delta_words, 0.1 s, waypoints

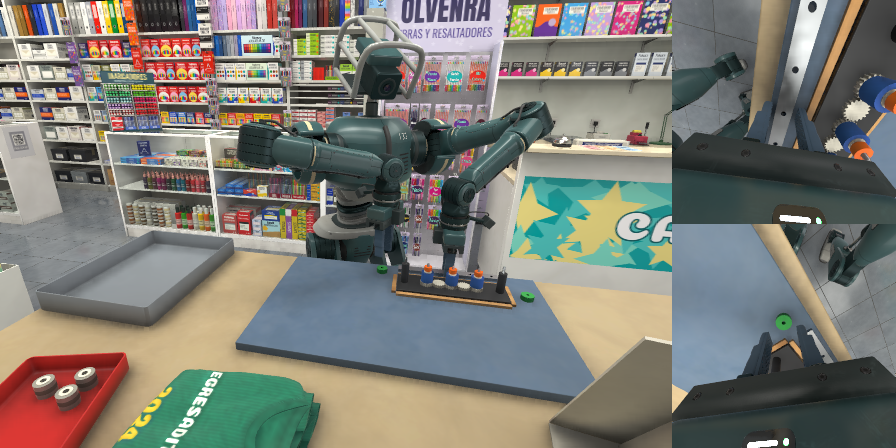R 124 371 813, 0 100 -1, 57 1 82, 36. L 290 423 799, 0 100 1, -21 1 -98, 33. Base. Camera 454, 0 35 94, 100 -1 0

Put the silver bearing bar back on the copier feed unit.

R left 1 tipaway 0 L up 1 cw 1 close 33 B500500500
